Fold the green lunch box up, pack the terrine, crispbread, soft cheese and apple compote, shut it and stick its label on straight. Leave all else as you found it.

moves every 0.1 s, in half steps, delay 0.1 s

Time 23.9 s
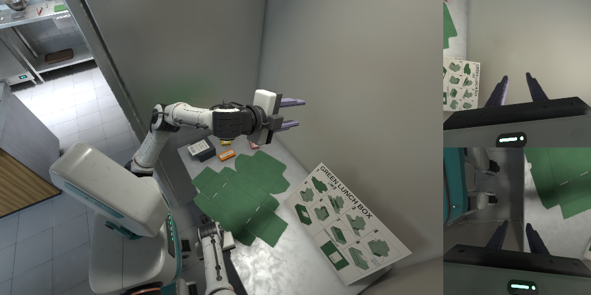C552 R488734295509600496595493530050e493628232 L549608367576538553515411543050e451619373

L501500497 B494500542
L501500497 B496500532
B497500521
B498500511
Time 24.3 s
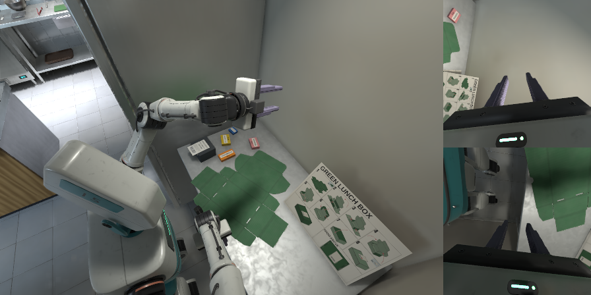C552 R486734304509600497591493542050e499628243 L538608382569538561509411545050e438619377

R501500498 L501500498
hold
hold
hold
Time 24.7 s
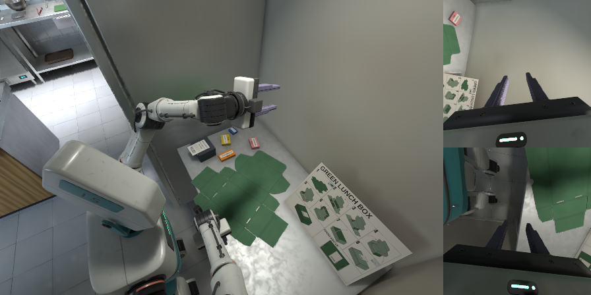C552 R486734304509600497590493543050e500629244 L537608382568538562509411545050e436619377

L498500500500502500500
hold
L500500500
hold
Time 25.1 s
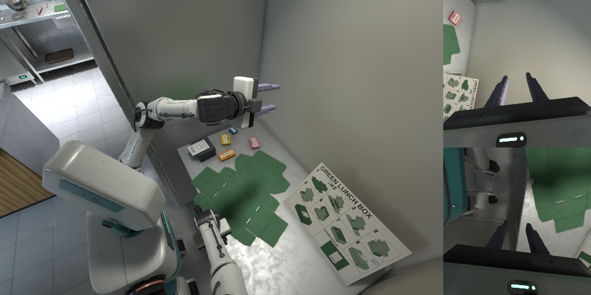C552 R486734304509600497590493543050e500629244 L537608382569538562509411545050e436619377

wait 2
E509500
E532501
E564503
E596504
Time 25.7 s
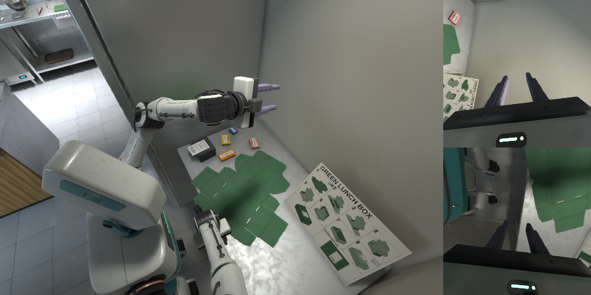C552 R486734304509600497590493543050e500629244 L537608382569538562509411545050e436619377

E622505
E637506
E639506
E628505
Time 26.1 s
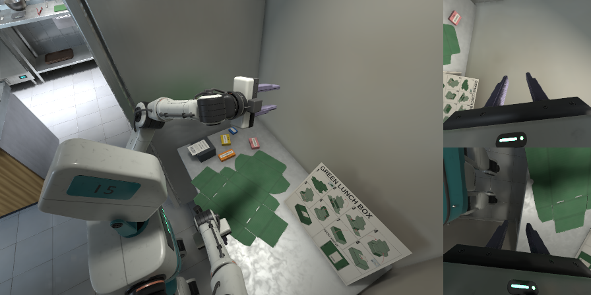C552 R486734304509600497590493543050e500629244 L537608382569538562509411545050e436619377

E605504
E571503
hold
hold
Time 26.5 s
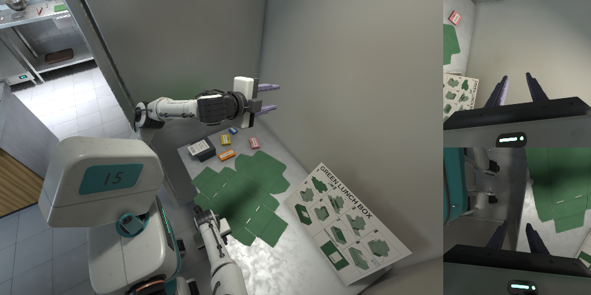C552 R486734304509600497590493543050e500629244 L537608382569538562509411545050e436619377

hold
hold
hold
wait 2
R506526533501488501507 L492552500487486507507
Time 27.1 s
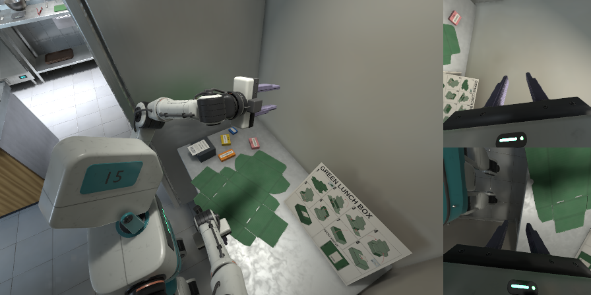C552 R486734304509600497590493543050e500629244 L537608382569538562509411545050e436619377

R513550567503474503513 L482602501474472513513
R517560580503470503500 L482624501470468514500
R516560578504470502520e523542574 L480622499468466516520e530522497
R514558577506470503500e519544567 L476618495468466516500e531524495
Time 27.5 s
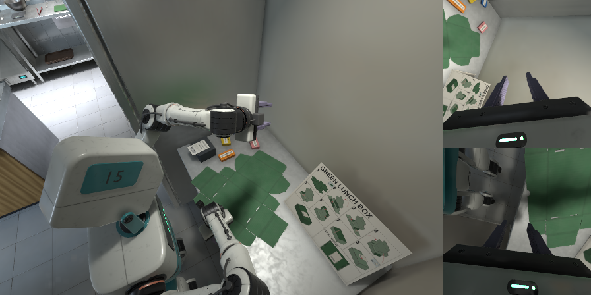C552 R489744318507600500581494558067e505635256 L533630382552555565506422562063e440622378

R516558576506470503505 L475616493471468516507e531528501
R514566571504474502500 L477618496470468517500e527526502
R512564560504478502500 L479618495468468516506e524524502
R507540534506486500500 L478616494468468516500e521524505
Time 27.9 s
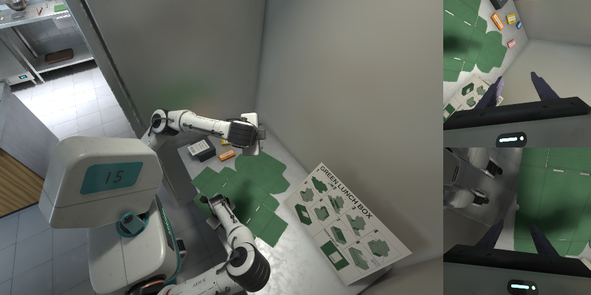C552 R492758334505600503567494574075e509646271 L528656381529575560497438579083e447628378

L478616491468468516507e522526509
R500500500 L478614488470468514500e526536519
L478614491470468514506e529546528
L479614492468468516500e527552532
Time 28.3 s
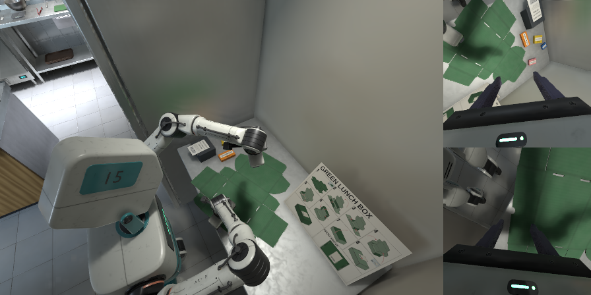C552 R492761336505600506564493576075e510650275 L523682379506589545481457588096e452634380

L479612489468468516507e524556535
L479612487470468514500e523560536
L481612488470468514507e518562537
L482612487470468514500e514566539
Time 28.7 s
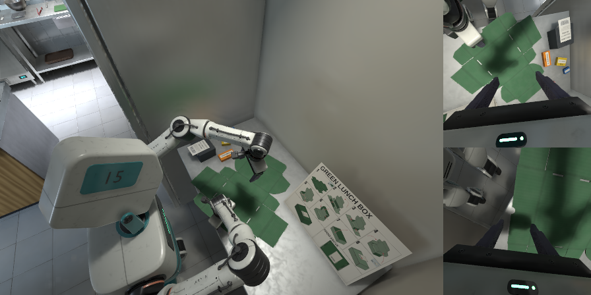C552 R492761336505600506564493576075e510650275 L518707377486597522463475589110e457647388

L483610488470468514506e510568537
L483608488470468514500e506572536
L483608488470468514507e504578534
L485608487470468514500e499578531
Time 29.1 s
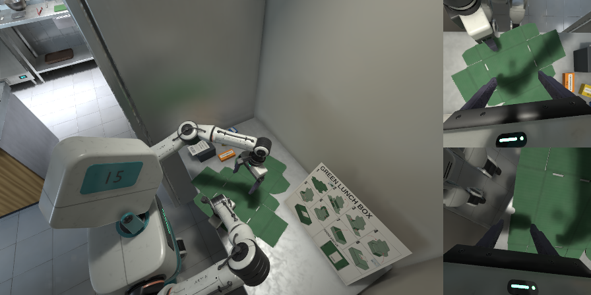C552 R492761336505600506564493576075e510650275 L514732374473596494443489582123e460662396

L485606487470468514505e496578525
L486606488473472512500e496578520
L490600490477476510500
L495560494487486507500
